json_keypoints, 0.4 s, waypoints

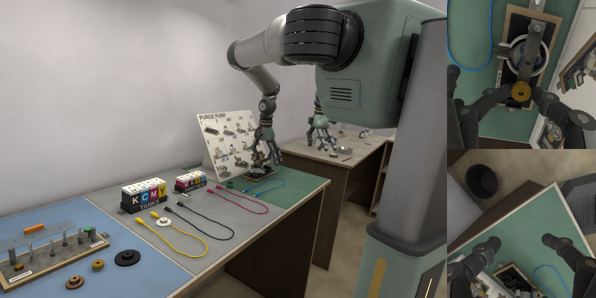R 462 -313 147, 1 0 -100, -98 18 -1, 50, tips 0 -35 145, 23 103 129, 0 33 147, -23 101 131. L 541 -65 84, 1 -2 -100, 88 47 0, 22, tips 0 20 145, 23 -79 145, 0 -19 147, -23 -81 144. Base. Camera -362 702 427, 82 -51 -26, -51 -86 7
{"right": {"points": [460.9, -313.4, 267.1, 496.8, -319.5, 147.5, 428.0, -306.9, 146.7], "thumb": [0.0, -34.7, 145.1], "index": [23.0, 102.5, 129.0], "middle": [0.0, 33.0, 146.7], "ring": [-23.0, 101.0, 130.6]}, "left": {"points": [539.9, -63.2, 204.2, 559.4, -55.5, 84.2, 522.3, -75.2, 84.2], "thumb": [0.0, 20.4, 144.8], "index": [23.0, -79.2, 144.6], "middle": [0.0, -19.3, 147.4], "ring": [-23.0, -81.0, 143.7]}, "base": [0.0, 0.0, 0.000]}

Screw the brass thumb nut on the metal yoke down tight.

{"right": {"points": [461.1, -313.3, 267.0, 497.0, -319.6, 147.4, 428.0, -307.0, 146.6], "thumb": [0.0, -35.1, 145.1], "index": [23.0, 102.6, 128.9], "middle": [0.0, 33.1, 146.7], "ring": [-23.0, 102.9, 128.8]}, "left": {"points": [538.9, -60.7, 219.2, 564.4, -49.8, 99.2, 515.4, -75.7, 99.2], "thumb": [0.0, 27.8, 144.2], "index": [23.0, -89.7, 138.7], "middle": [0.0, -26.3, 145.9], "ring": [-23.0, -91.9, 137.5]}, "base": [0.1, -0.1, 0.000]}
